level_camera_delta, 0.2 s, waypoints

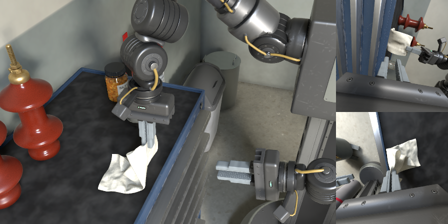R -64 540 576, -3 100 -6, -96 -1 28, 3. L 101 595 533, -93 17 32, -16 -99 5, 20. Camera 656, -2 62 78, 100 4 0

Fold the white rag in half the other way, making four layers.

R482518506500500500497 L499500500
